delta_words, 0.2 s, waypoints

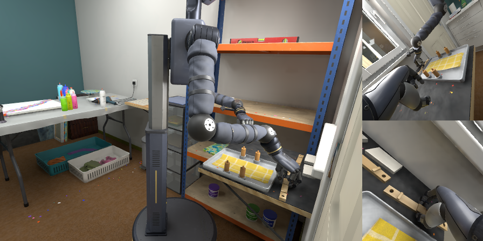R 448 466 702, 3 100 -2, 84 -3 -54, 17, tips 15 31 124, 24 62 125, 7 62 125, -10 40 61, -21 40 55. L 365 392 1045, 4 90 -43, -8 44 90, 21, tips 15 -22 124, 15 -72 125, 7 -43 74, -10 -40 66, -21 -39 60. Base. Camera 482, 1 29 96, 100 -4 0

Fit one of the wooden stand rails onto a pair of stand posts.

R up 2 close 15t502521492i499490496m499490495r500500497l500501498 L close 1t500500500i500500500m500500500r500500500l500500500 B500500500
